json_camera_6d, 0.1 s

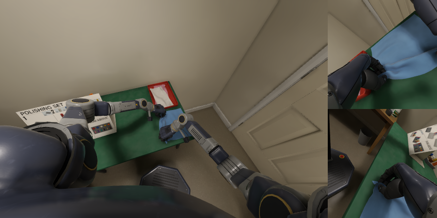R 14 209 756, -1 56 83, -96 22 -15, 0, tips 15 43 122, 21 58 124, 4 58 124, -12 54 121, -28 57 109. L -25 59 857, 4 54 84, -94 30 -16, 1, tips 17 -44 121, 21 -60 124, 4 -61 124, -12 -59 122, -28 -61 109. Base. Head 12 56. Camera 758, 0 -56 -83
{"right": {"position": [0.014, 0.209, 0.756], "rotation": [0.264, 0.803, -0.534, -0.965, 0.215, -0.152], "gripper": 0.000, "thumb": [0.015, 0.043, 0.122], "index": [0.021, 0.058, 0.124], "middle": [0.004, 0.058, 0.124], "ring": [-0.012, 0.054, 0.121], "little": [-0.028, 0.057, 0.109]}, "left": {"position": [-0.025, 0.059, 0.857], "rotation": [0.339, 0.783, -0.521, -0.940, 0.303, -0.156], "gripper": 0.001, "thumb": [0.017, -0.044, 0.121], "index": [0.021, -0.060, 0.124], "middle": [0.004, -0.061, 0.124], "ring": [-0.012, -0.059, 0.122], "little": [-0.028, -0.061, 0.109]}, "base": [0.000, 0.000, 0.000], "head": [0.210, 0.977]}

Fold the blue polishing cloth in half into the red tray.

{"right": {"position": [0.014, 0.210, 0.757], "rotation": [0.266, 0.802, -0.535, -0.964, 0.218, -0.151], "gripper": 0.000, "thumb": [0.017, 0.056, 0.116], "index": [0.020, 0.050, 0.121], "middle": [0.004, 0.054, 0.122], "ring": [-0.013, 0.055, 0.121], "little": [-0.028, 0.056, 0.109]}, "left": {"position": [-0.025, 0.060, 0.859], "rotation": [0.338, 0.783, -0.522, -0.941, 0.299, -0.160], "gripper": 0.000, "thumb": [0.016, -0.047, 0.120], "index": [0.021, -0.058, 0.123], "middle": [0.004, -0.059, 0.124], "ring": [-0.012, -0.058, 0.122], "little": [-0.028, -0.061, 0.109]}, "base": [0.000, 0.000, 0.000], "head": [0.210, 0.977]}
